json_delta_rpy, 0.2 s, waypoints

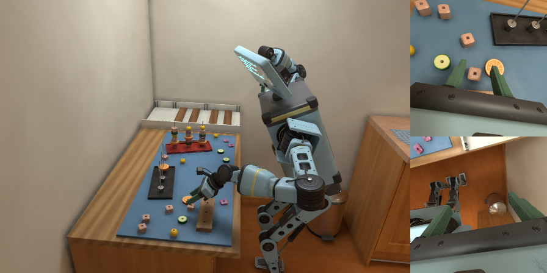R 157 -396 1195, 0 0 -100, 1 -100 0, 110. L 477 425 954, 71 -9 -70, -12 -99 1, 47. Base. Camera 338 1462 1761, 8 -89 -45, -99 -10 2

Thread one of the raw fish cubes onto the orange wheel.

{"right": {"position": {"x": 0.5, "y": -0.1, "z": -0.2}}, "left": {"position": {"x": 0.4, "y": -0.2, "z": -0.6}, "rotation": {"roll": 0.0, "pitch": 0.1, "yaw": 0.1}}, "base": {"forward": -0.1, "left": 0.0, "turn_left": 0.0}}
